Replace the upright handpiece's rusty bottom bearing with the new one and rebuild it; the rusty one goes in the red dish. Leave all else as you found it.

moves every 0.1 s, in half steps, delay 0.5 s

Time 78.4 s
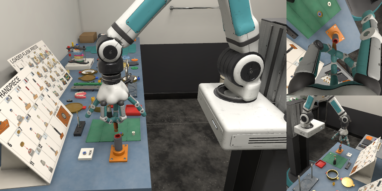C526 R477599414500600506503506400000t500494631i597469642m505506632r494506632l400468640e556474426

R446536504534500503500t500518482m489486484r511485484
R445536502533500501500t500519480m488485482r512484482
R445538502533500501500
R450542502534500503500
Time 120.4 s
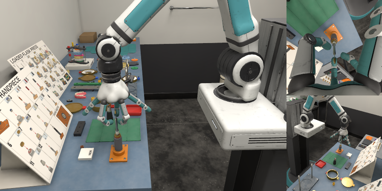C526 R479597414502600500503500400037t500474632i613464629m516521633r484521632l387463629e558473428

R483508566
R480538577
R478552585501500502500
R478554589
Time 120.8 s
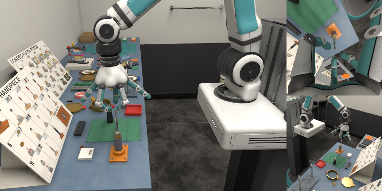C526 R479584414502600500503500400037t500474632i613464629m516521633r484521632l387463629e565472429

R478554589
R478554589499500503500
R477556588
R479556587
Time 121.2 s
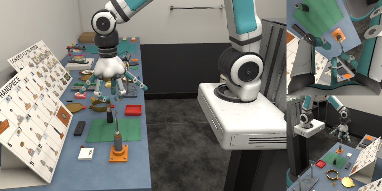C526 R475585426502600500503500400037t500474632i613464629m516521633r484521632l387463629e562472431

R478552585
R481548578
R488542558502500503500
R493530536
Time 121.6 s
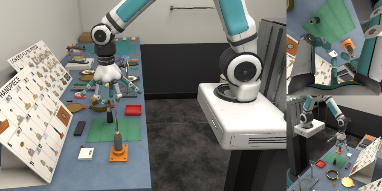C526 R470596445502600499503499400037t500474632i613464629m516521633r484521632l387463629e552475436

R497514515
R500504504
R501500502
hold
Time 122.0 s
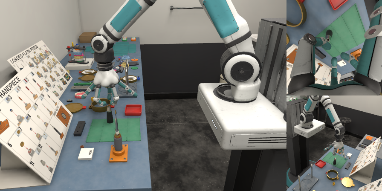C526 R464609465501600499503499400037t500474632i613464629m516521633r484521632l387463629e539483445

hold
R502516499
R501536497
R502552499
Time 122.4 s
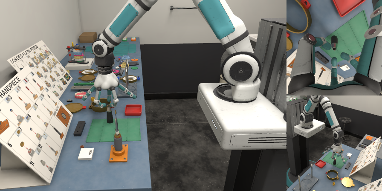C526 R464613468500600500503500400037t500474632i613464629m516521633r484521632l387463629e538484446

R503556501
R503548501
R503532501
R502516499
R503506501
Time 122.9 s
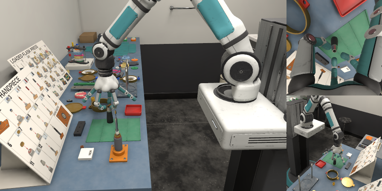C526 R464617468500600500503500400037t500474632i613464629m516521633r484521632l387463629e536485446

hold
hold
hold
R502498499t500503500m498497500r502498500
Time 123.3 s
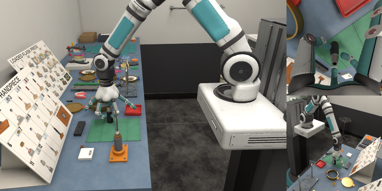C526 R463627468500600500503500400037t500474632i613464629m516521633r484521632l387463629e530489448

Rt500505500m497496500r503497500
Rr503497500
Rt500504500m497496500r502496500
Rt500504500m497496500r502496500
Rt500504500m497496500r502496500
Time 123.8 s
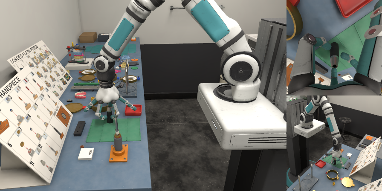C526 R464628468500600500503500400037t500474632i613464629m516521633r484521632l387463629e530490448

Rt500504500m497496500r503496500
Rt500499500m499500500r503496500
Rt500500499m499499499r501500500
Rt500505496i498501502m497495496r502497497l502501502
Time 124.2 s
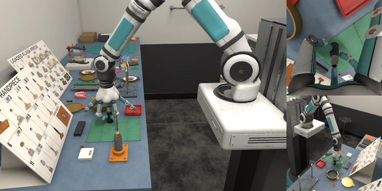C526 R464628467500600500503500400028t500479632i613464629m513517633r487518632l387463629e530490448

Rt500510493i494502505m494492493r504495494l506502505
Rt500510494r504494495
R503488501i494502505l506502505
R502470499500496500500i494502505l506502505
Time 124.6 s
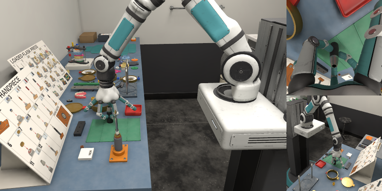C526 R464628467500600500503500400021t500481633i613464629m511515633r489514633l387463629e530490448

R506452490500488500500i494502505r505493495l506502505
R509438472500476500500i494502504l506502504
R515436454500468500500i494502504l506502504
R518440443500464500500i493502504l506502504
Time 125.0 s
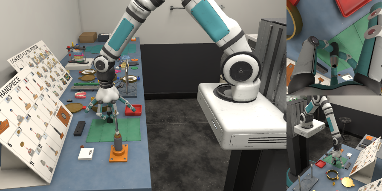C526 R464627467500600500503500400020t500482632i607466634m510514633r489514632l393465634e530489448

R519446438499464498500i493502504l507502504
R518446436500464500500
R521446437500466500500i494502503
R521446437498466501500i495501502l503501502
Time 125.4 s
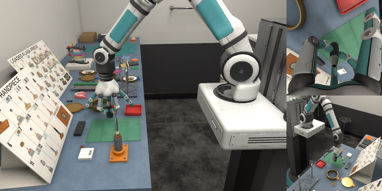C526 R465617463500600500515500401020t500482632i601468639m510514633r490514632l399467639e535485445

R519446438497464499500t500510493i496501502m494491493r505493494l503501501
R519446438499464498500t500511492r505492493
R519446438499464498500
R520446440500464500500t500512491m493490491r506491492l501500501
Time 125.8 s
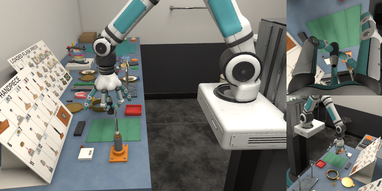C526 R468606450500600501541501409020t500482632i594470643m511514633r490514632l406470643e545479439

R520446440500466500500m493489491
R522446438499466498500
R520448440497466499500r506490492
R518450443497466499500l500500499
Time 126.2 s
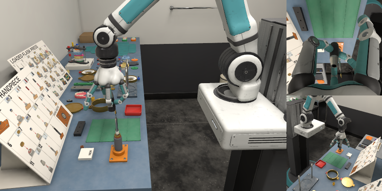C526 R472594436500600500563500423020t500482632i590471645m511514633r490514632l410471645e555474433

R515464454500472500500
R511488471500480500500
R505504485497486499500l500501500
hold
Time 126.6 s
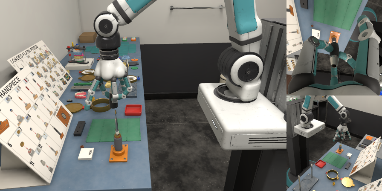C526 R476583423500600501581500442020t500482632i589471645m511514633r490514632l410471645e564472430

hold
hold
hold
hold
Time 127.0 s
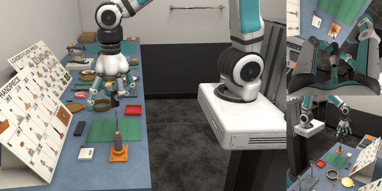C526 R479578414500600501591500458020t500482632i589471645m511514633r490514632l410471645e569471429

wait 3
R502504503501500502500
R504516502503500501500
R504546502
R502576503
R502592503
